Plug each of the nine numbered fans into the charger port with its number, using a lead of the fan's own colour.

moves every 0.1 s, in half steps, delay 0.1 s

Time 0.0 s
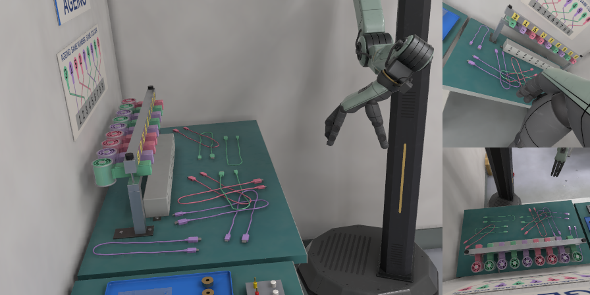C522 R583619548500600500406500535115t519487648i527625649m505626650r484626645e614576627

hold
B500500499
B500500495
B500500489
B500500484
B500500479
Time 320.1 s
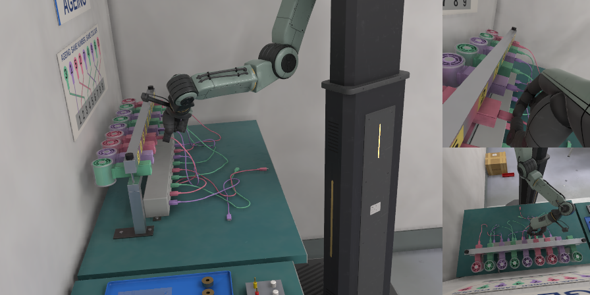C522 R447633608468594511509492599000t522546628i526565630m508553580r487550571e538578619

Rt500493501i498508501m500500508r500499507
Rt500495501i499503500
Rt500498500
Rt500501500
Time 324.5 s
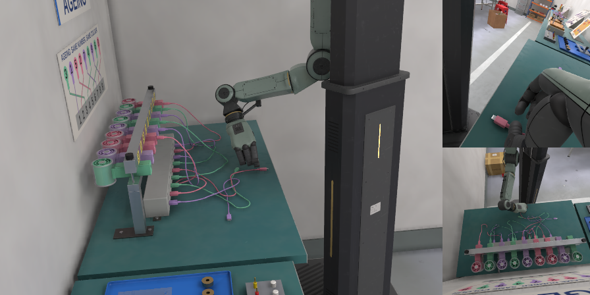C522 R518669628527596501506500400004t522540629i524573631m508553590r487548580e576587643

hold
hold
R502514504500508500500
R502528506500514500500
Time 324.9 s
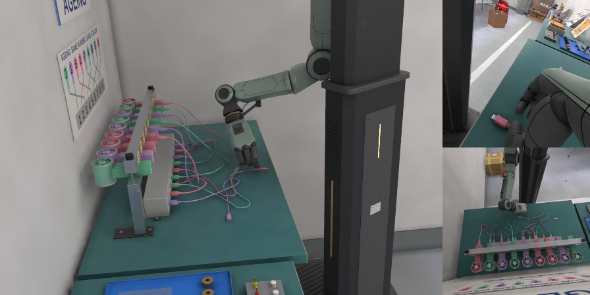C522 R518669628527596501505500400004t522540629i524573631m508553590r487548580e576587643

R504528505500512500500
R501520502
R500516500
R500512500
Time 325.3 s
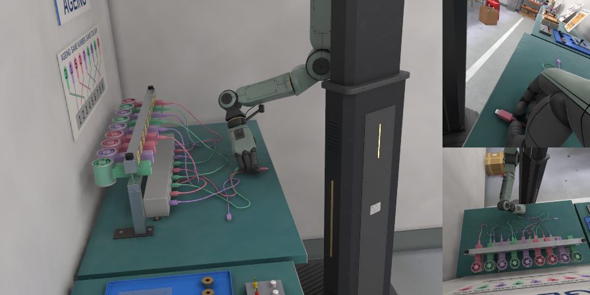C522 R518675629527596499498500400004t522540629i524573631m508553590r487548580e576588643

hold
R500504500t500499500
Rt500501500i500497499m500500499r500500499
Rt500503499i501495498m500499496r500500496
Rt500505498i501494497
Rt500507498i501494498m500500496r500500496
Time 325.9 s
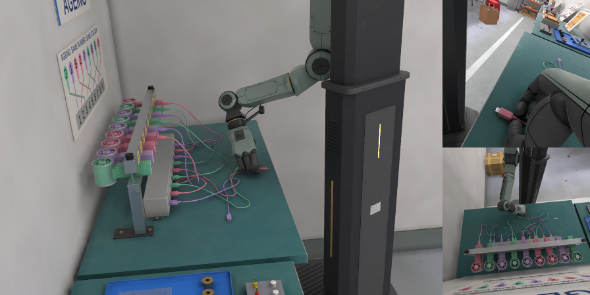C522 R518675629527596499498500400002t523541627i524571630m508553588r487548578e576588643

Rm500500496r500500497
Rt500504499i500497499m500500496r500500497
Rt500503500i500497500m500500496r500500497
Rt500502500i500498500m500500496r500501497
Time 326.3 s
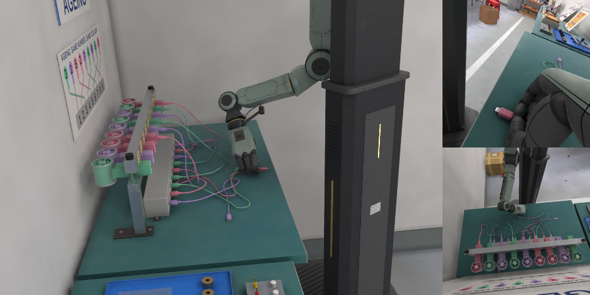C522 R518676629527596499498500400000t523546626i525566628m508552583r487548574e576588643

R500498500t500500501i500500501m500500496r500501497
R500494500t500501500i500499500r500501497
R500488500t500500501m500501498r500501498
R500484500t500501500r500502499
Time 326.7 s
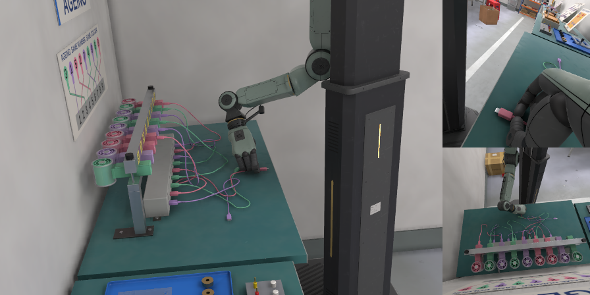C522 R518675629527596499498500400000t523546627i525566629m508552578r487549570e576588643

R500482500t500502500i500498500
R500480500
R502482499
R502490499i500497499
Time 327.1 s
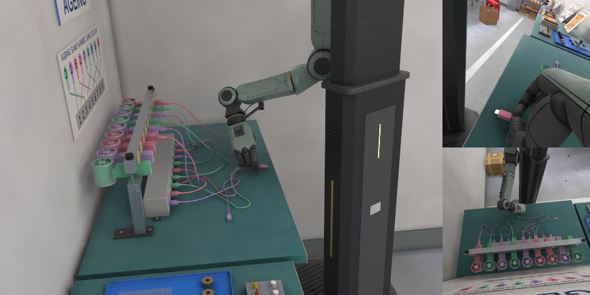C522 R518671629527596499498500400000t523546628i525566630m508553577r487551569e577587643

R500496500t500503499m500500501
hold
hold
R497482497500508500500
